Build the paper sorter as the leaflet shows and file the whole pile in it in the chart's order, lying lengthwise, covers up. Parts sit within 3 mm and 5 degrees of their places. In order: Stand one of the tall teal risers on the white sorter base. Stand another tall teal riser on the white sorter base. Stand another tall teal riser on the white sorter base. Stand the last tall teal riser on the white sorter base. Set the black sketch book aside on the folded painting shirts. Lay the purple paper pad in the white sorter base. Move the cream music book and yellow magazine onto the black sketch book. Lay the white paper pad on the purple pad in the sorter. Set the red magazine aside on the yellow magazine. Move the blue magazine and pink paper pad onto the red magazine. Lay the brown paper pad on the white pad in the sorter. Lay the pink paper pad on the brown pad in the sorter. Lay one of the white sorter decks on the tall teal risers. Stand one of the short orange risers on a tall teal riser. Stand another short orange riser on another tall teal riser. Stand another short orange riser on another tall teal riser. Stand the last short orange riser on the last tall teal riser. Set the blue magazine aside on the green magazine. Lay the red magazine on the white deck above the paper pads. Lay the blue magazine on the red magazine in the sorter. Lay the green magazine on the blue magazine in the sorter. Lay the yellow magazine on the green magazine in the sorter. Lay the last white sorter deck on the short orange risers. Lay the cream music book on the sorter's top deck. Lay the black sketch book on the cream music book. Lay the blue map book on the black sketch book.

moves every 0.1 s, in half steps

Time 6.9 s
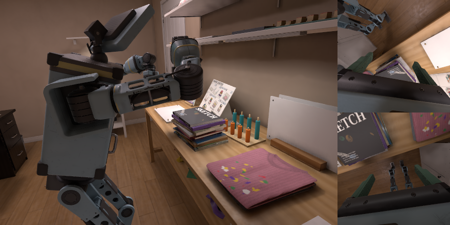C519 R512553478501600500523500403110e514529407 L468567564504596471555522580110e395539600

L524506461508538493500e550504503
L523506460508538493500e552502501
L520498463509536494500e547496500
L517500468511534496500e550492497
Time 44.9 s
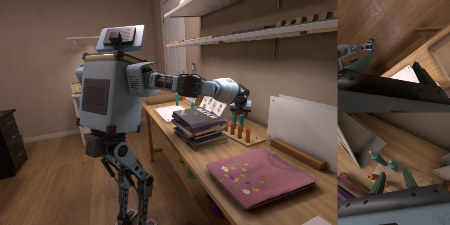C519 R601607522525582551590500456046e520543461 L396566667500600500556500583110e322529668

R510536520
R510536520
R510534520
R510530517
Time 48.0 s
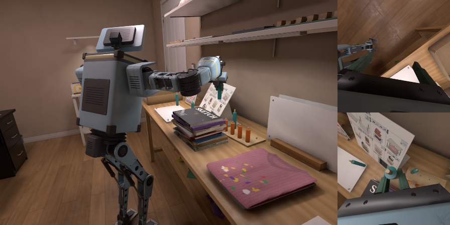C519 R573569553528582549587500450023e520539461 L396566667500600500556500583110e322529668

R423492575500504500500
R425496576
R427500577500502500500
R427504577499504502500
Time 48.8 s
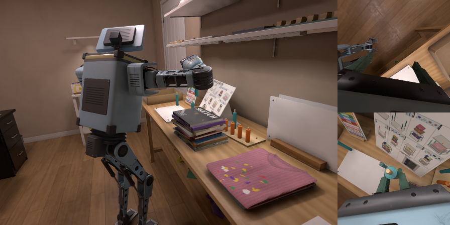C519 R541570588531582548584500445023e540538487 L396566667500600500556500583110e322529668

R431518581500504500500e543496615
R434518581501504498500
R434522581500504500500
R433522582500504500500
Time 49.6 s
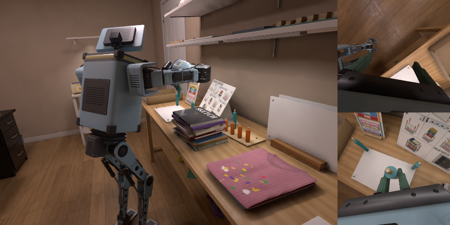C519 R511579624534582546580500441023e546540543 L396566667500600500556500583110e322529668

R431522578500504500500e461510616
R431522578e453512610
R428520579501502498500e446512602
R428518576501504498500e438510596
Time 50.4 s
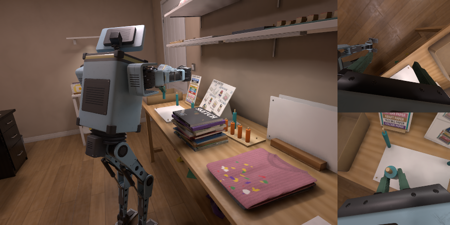C519 R479589658536582544577500436023e520545586 L396566667500600500556500583110e322529668

R427528573502502501500e416514562
R430540570500502500500e415520553
R438550566e416524545
R453562550
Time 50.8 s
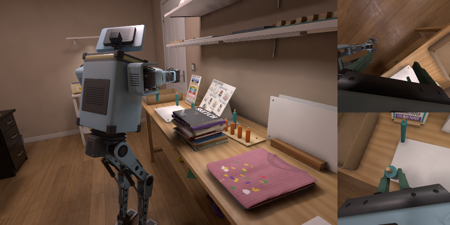C519 R464597673537583543576500435023e501549598 L396566667500600500556500583110e322529668

R470564533503500500500
R488556516
R498542506
R502522501
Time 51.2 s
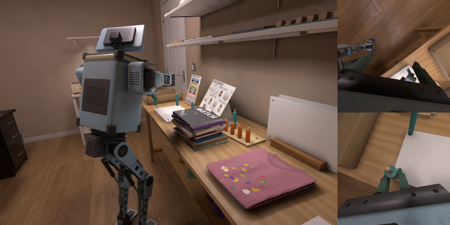C519 R459609678537582544576500435023e494556600 L396566667500600500556500583110e322529668

R501508498
hold
hold
hold
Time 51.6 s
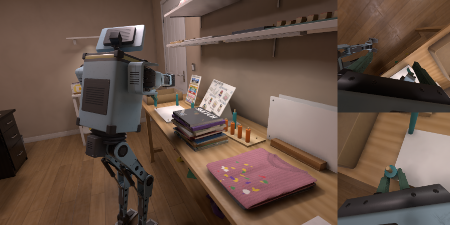C519 R459610677537582544576500435023e494556600 L396566667500600500556500583110e322529668

R500504503
R500508503
R499512502
R499512502
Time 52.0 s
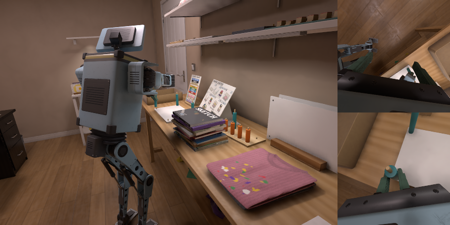C519 R460611678537582543576500435023e494557600 L396566667500600500556500583110e322529668

R500510503
R500510503
R499510502
R500514500
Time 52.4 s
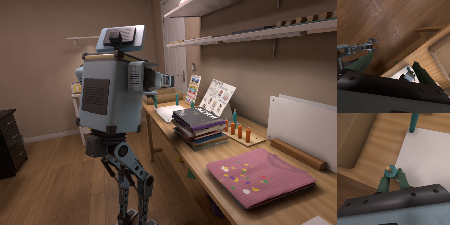C519 R459613678538582544576500435023e493558600 L396566667500600500556500583110e322529668

R500500500500500500500
R500500500499500502500
hold
hold
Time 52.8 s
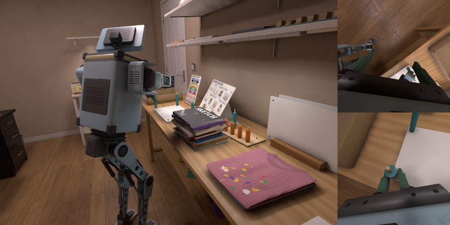C519 R459613678537582543576500435023e493558600 L396566667500600500556500583110e322529668

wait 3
R500504500
R500506500
R500508500
R500510500
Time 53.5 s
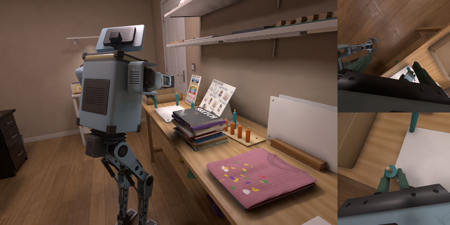C519 R459613678538582544576500435023e493558600 L396566666500600500556500583110e322529668

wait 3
R502512501
hold
R500510500
R501508498
R500508500
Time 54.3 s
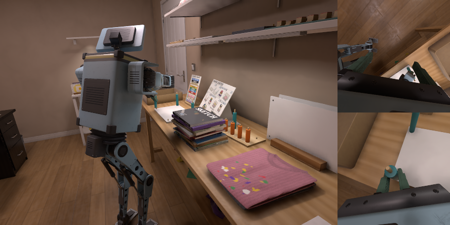C519 R459613678538581544576500435023e493558600 L396566667500600500556500583110e322529668

hold
R499506502
hold
R502508501
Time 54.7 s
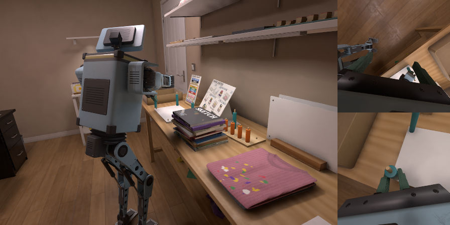C519 R459613678538582544576500435023e493558600 L396566667500600500556500583110e322529668

hold
R503506500499500502500
hold
R502508497
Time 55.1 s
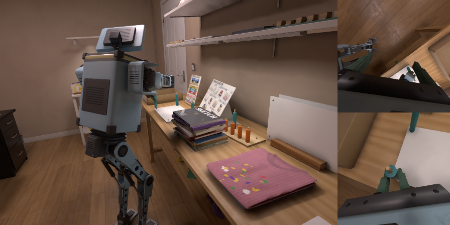C519 R459613678537582544576500435023e493558600 L396566667500600500556500583110e322529668

R501508496
R501508496
R499508494
R498508493
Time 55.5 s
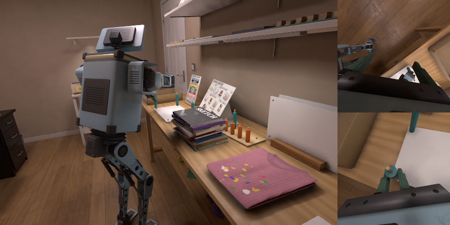C519 R459613678537581544576501435023e493559600 L396566667500600500556500583110e322529668

R496508495
R497508500
hold
R496508502
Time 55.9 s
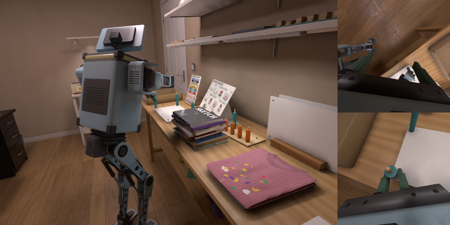C519 R459613678538582544576500435023e493559600 L396566667500600500556500583110e322529668

R496508505
R498508506
R498508506
R498508506
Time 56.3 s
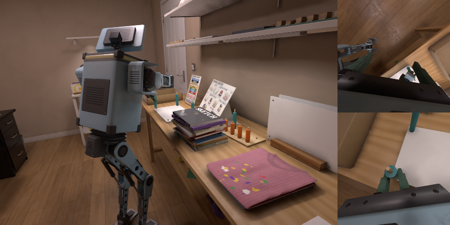C519 R459613678538582543576499434023e492559600 L396566666500600500556500583110e322529668

R501506506
R503506502
R504508501
R506508499
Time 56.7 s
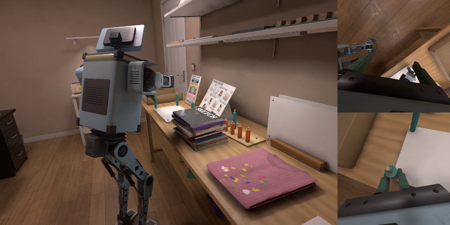C519 R459613679537582543576500435023e492559600 L396566667500600500556500583110e322529668

R507508498
R508508496
R508508496
R508508496
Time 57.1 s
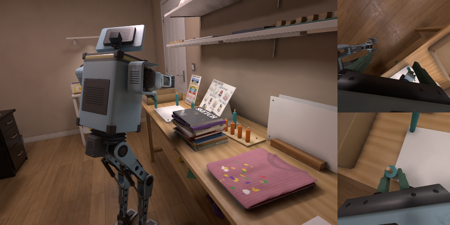C519 R460613679537582544576501435023e493559600 L396566667500600500556500583110e322529668

R506508495
R503508492
R500508493
R498510496
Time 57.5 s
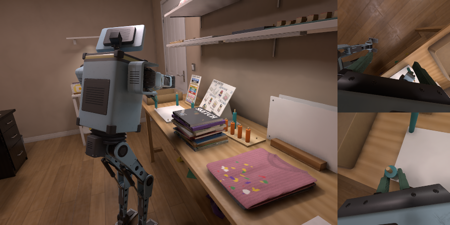C519 R460613678537581545576501435023e494559599 L396566667500600500556500583110e322529668

R496510495
R495508494
R492508494
R497508498
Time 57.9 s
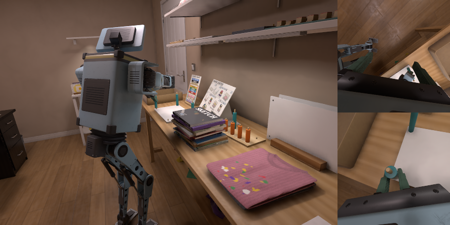C519 R459614677538581544576500435023e494559599 L396566667500600500556500583110e322529668

R500508500
hold
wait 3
R497508500
R494508501
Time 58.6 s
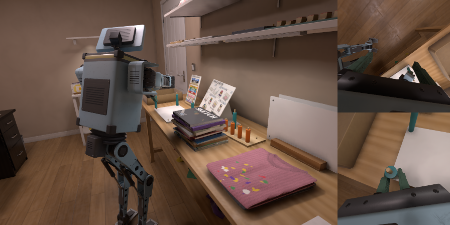C519 R459614677538582544576500435023e493559600 L396566667500600500556500583110e322529668

R492508501
hold
R492508504
hold
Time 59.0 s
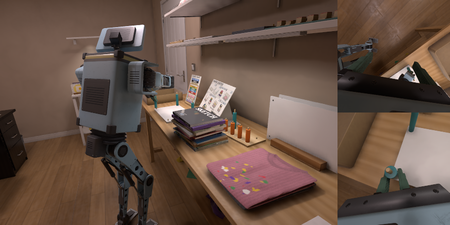C519 R459614678538582543575499434023e492559600 L396566666500600500556500583110e322529668

R493508502
R495508504
R496506505
hold
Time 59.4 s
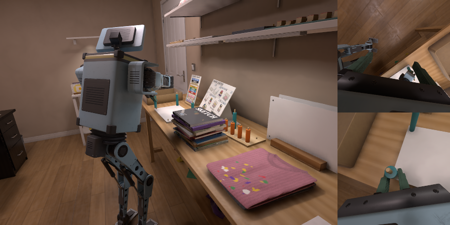C519 R458614678538582543575499434023e491559600 L396566666500600500556500583110e322529668

R499508504
R501508506
R502508507
R504506505
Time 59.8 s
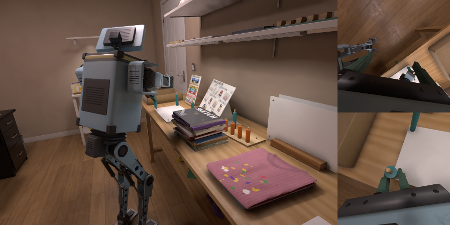C519 R458614679538582543576500435023e491559600 L396566666500600500556499583110e322529668

R505508504
R506508502
R509508502
R509506502
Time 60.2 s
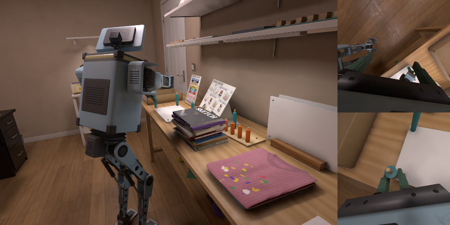C519 R459614679537582543576501435023e492559600 L396566667500600500556500583110e322529668

R508508499
R508508499
hold
R508508496
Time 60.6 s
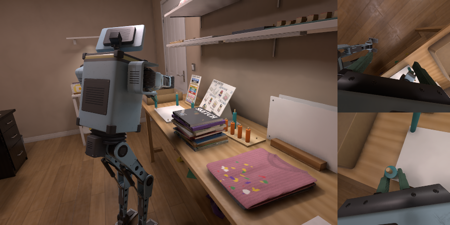C519 R460614679537582544576501435023e493559600 L396566667500600500556500583110e322529668

R508506496
R508508496
R502502501
R499504502500500500500
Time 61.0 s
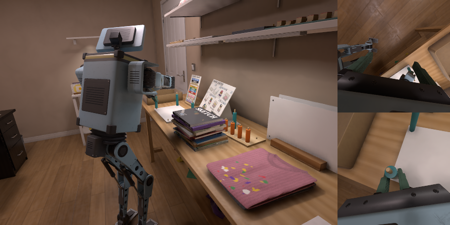C519 R460615679536582543576501435023e493560599 L396566667500600500556500583110e322529668

R499504502
R500506500500500503500
R500508500
R500508500500500503500
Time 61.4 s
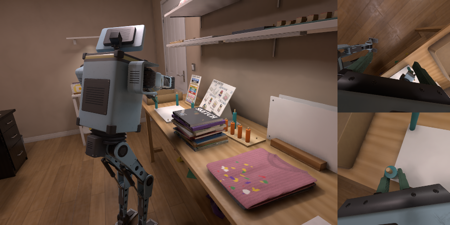C519 R460616679536583543576501435023e493561599 L396566667500600500556500583110e322529668

R497508500
R498510499499498502500
R497510500
R498510499498500503500
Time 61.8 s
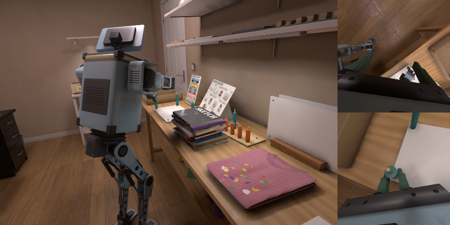C519 R460617679535583543576502435023e493561599 L396566667500600500556500583110e322529668

R498512499
hold
R500512500499500502500
hold
R500510500
R500508500498500499500
